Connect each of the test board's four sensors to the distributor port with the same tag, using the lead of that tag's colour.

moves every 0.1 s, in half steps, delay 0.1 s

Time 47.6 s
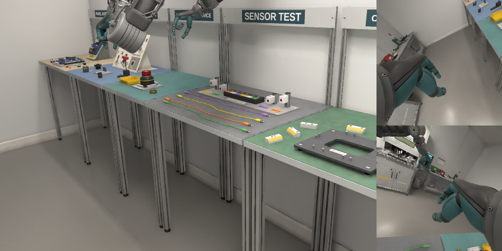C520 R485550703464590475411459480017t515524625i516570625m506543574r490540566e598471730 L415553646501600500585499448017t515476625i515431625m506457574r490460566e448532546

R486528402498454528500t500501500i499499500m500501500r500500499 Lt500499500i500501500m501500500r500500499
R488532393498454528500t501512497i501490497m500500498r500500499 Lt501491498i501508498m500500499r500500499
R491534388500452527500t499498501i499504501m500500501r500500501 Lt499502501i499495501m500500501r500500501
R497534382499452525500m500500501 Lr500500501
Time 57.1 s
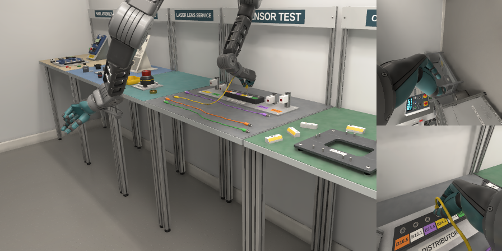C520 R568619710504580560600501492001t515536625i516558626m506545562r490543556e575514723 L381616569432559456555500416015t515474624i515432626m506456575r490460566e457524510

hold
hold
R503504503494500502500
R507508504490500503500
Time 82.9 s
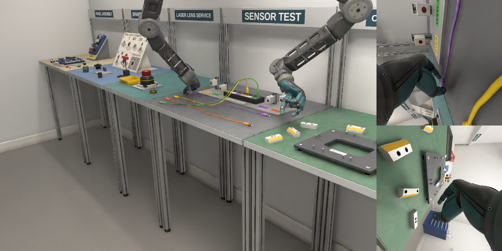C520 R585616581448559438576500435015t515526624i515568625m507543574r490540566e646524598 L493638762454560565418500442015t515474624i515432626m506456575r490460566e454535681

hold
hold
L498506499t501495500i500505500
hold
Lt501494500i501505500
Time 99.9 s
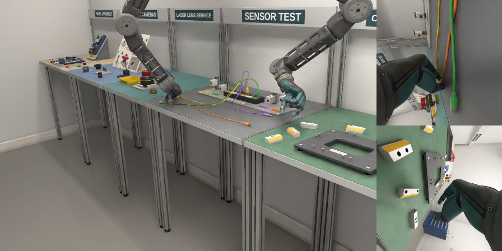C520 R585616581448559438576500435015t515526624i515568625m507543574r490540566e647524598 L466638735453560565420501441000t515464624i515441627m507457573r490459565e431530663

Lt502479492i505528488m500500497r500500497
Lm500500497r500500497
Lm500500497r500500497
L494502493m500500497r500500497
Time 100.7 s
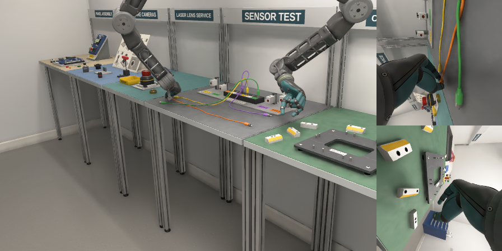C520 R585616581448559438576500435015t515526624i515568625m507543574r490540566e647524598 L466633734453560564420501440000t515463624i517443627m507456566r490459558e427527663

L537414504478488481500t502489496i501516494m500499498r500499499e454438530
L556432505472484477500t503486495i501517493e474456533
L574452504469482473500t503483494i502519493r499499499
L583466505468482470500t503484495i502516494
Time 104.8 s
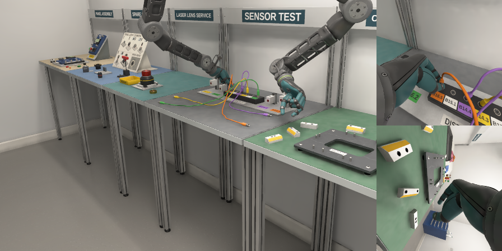C520 R585616581448559438576500435015t515526624i515568625m507543574r490540566e647524598 L551624735558580483474498404000t516464624i516443626m507455563r489457556e455538675

hold
hold
hold
hold
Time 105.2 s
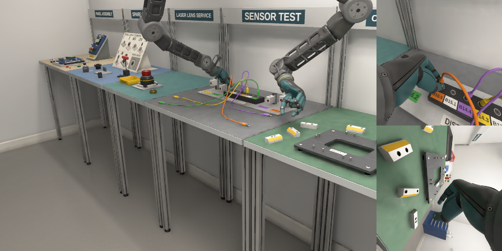C520 R585616581448559438576500435015t515526624i515568625m507543574r490540566e647524598 L551624735558580483474498404000t516464624i516443626m507455563r489457556e455538675

hold
hold
hold
hold
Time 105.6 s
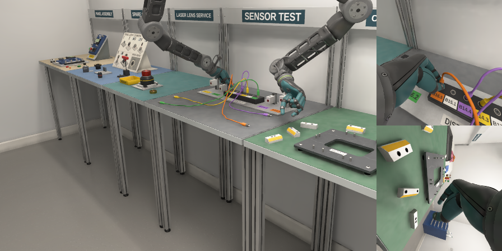C520 R585616581448559438576500435015t515526624i515568625m507543574r490540566e647524598 L551625735558580483474498404000t516464624i516443626m507455563r489457556e455539675

hold
hold
hold
hold
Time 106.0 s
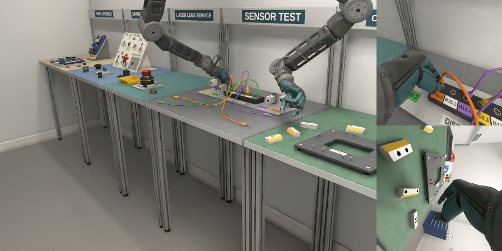C520 R585616581448559438576500435015t515526624i515568625m507543574r490540566e647524598 L551625735558580483474498404000t515464624i516443626m507455563r489457556e455539675

hold
hold
hold
hold
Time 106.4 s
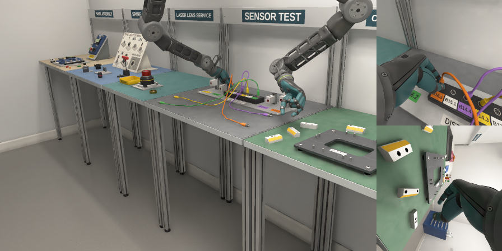C520 R585616581448559438576500435015t515526624i515568625m507543574r490540566e647524598 L551625735558580483474498404000t515464624i516443626m507455563r489457556e455539675

hold
hold
hold
hold
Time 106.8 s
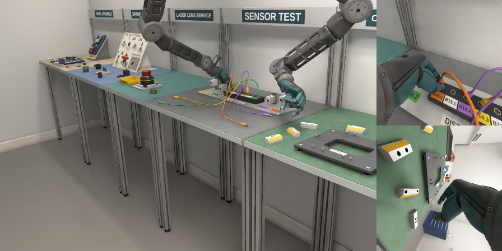C520 R585616581448559438576500435015t515526624i515568625m507543574r490540566e647524598 L551625735557580483474498404000t515464624i516443626m507455563r489457556e455539675

hold
hold
hold
hold
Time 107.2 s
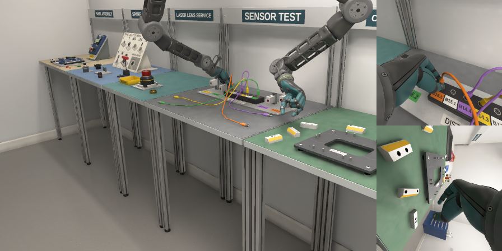C520 R585616581448559438576500435015t515526624i515568625m507543574r490540566e647524598 L551625735557580483474498404000t515464624i516443626m507455563r489457556e455539675

hold
hold
hold
hold
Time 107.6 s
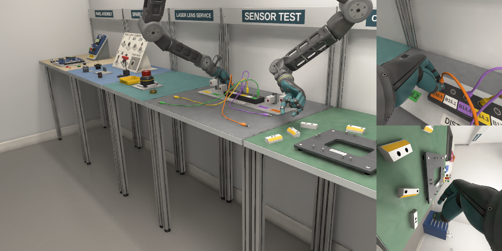C520 R585616581448559438576500435015t515526624i515568625m507543574r490540566e647524598 L551625735557580483474498404000t515464624i516443626m507455563r489457556e455539675

hold
hold
hold
hold
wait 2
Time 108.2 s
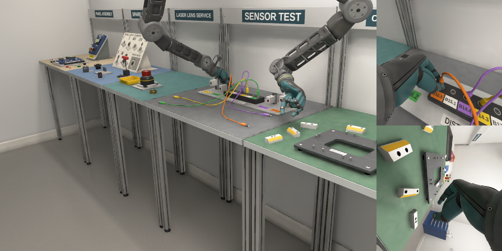C520 R585616581448559438576500435015t515526624i515568625m507543574r490540566e647524598 L551625735557580483474498404000t515464624i516443626m507455563r489457556e455539675

Lt502482494i503519493
Lt501489496i502512496
L504490499502500506500i502513496
L506478498503500512500t501488496
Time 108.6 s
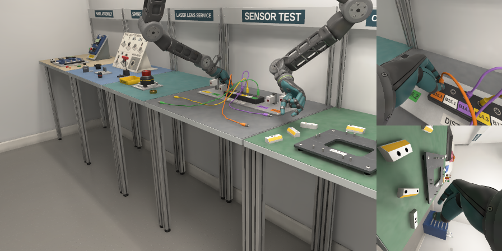C520 R585616581448559438576500435015t515526624i515568625m507543574r490540566e647524598 L551625735557580483474498404000t515464624i516443626m507455563r489457556e455539675

L506478498505500511500
L502488501
L501496502501500502500
hold
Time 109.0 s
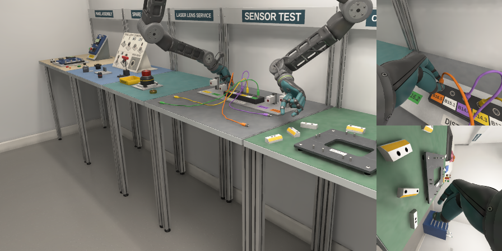C520 R585616581448559438576500435015t515526624i515568625m507543574r490540566e647524598 L551621735552584485474499404001t515465624i516443627m507455563r489457556e455540671

hold
hold
L500502500499500498500
L500506500500500494500
L498510501502500491500
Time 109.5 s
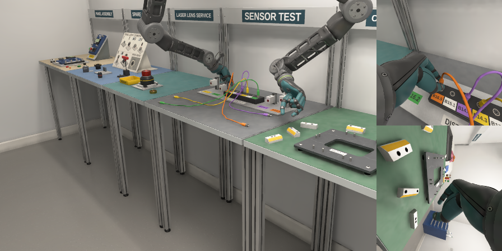C520 R585616581448559438576500435015t515526624i515568625m507543574r490540566e647524598 L552621735552584484474498404001t515465624i516443627m507455563r489457556e455540671

L498510501
L500508500
L500510500
L499512498
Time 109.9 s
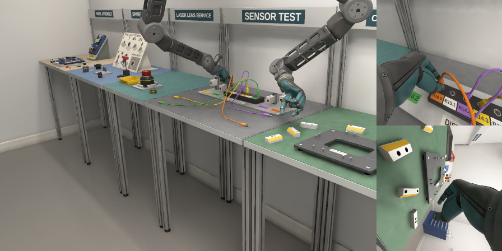C520 R585616581448559438576500435015t515526624i515568625m507543574r490540566e647524598 L551623735556582485474500404001t515465624i516443627m507455563r489457556e455540672

L498510499
L498508499
L498508499t502485495i503515494
Lt502483494i503517493
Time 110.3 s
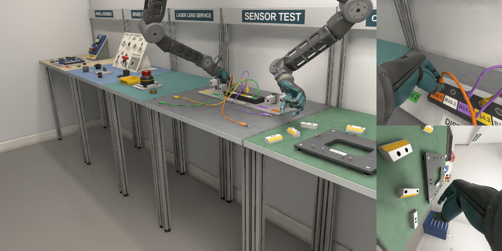C520 R585616581448559438576500435015t515526624i515568625m507543574r490540566e647524598 L551625735556582485474500404000t515465624i516443627m507455563r489457556e456540672

Lt502481493i503519492
Lt502479492i504521492
L499506496t503471487i506529486
L498512494t504467484i507533483
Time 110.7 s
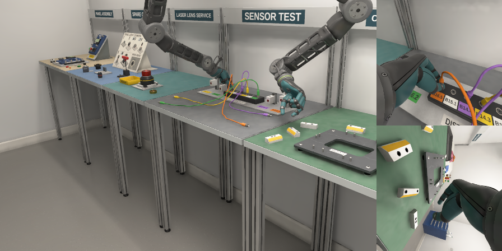C520 R585616581448559438576500435015t515526624i515568625m507543574r490540566e647524598 L551625735556582485474500404000t516464624i516443626m507455563r489457556e456540672

L496518493
L495522491
L493524490t503469485
L492526488
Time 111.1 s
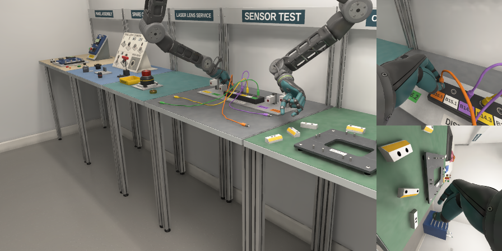C520 R585616581448559438576500435015t515526624i515568625m507543574r490540566e647524598 L551626735556581486474501403000t517463624i516443626m507455563r489457556e457540672

L492526488
Lt501470486i507535482
L494524485
hold
